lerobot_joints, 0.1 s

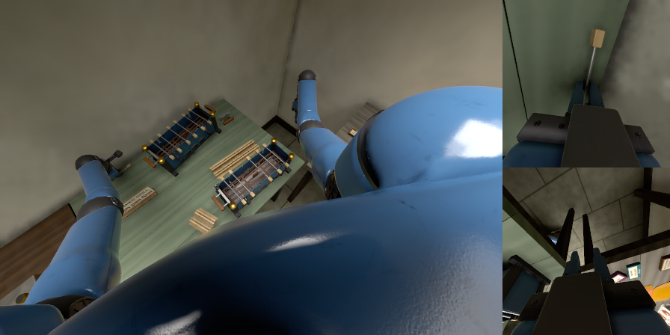R joints 32 45 47 -7 -101 -39, 545 -537 93, -20 -2 -98, 11 -99 0, 27. L joints 21 44 33 0 -57 91, 692 451 17, 32 13 -94, 87 34 35, 14. Torso joints 705. Base. Camera 85 -26 810, 39 -18 -90, -42 -91 0
{"right_j1.pos": 31.8, "right_j2.pos": 44.7, "right_j3.pos": 47.2, "right_j4.pos": -7.3, "right_j5.pos": -101.2, "right_j6.pos": -38.8, "right_grip.pos": 29, "left_j1.pos": 21.0, "left_j2.pos": 43.8, "left_j3.pos": 33.4, "left_j4.pos": -0.3, "left_j5.pos": -57.0, "left_j6.pos": 90.7, "left_grip.pos": 15, "t1.pos": 705.4, "forward.pos": 0.0, "left.pos": 0.0, "turn_left.pos": 0.0}

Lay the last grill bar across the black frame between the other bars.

{"right_j1.pos": 31.8, "right_j2.pos": 44.8, "right_j3.pos": 47.2, "right_j4.pos": -7.3, "right_j5.pos": -101.1, "right_j6.pos": -38.8, "right_grip.pos": 29, "left_j1.pos": 20.9, "left_j2.pos": 43.9, "left_j3.pos": 33.0, "left_j4.pos": -0.3, "left_j5.pos": -56.7, "left_j6.pos": 90.7, "left_grip.pos": 0, "t1.pos": 705.3, "forward.pos": 0.0, "left.pos": 0.0, "turn_left.pos": 0.0}
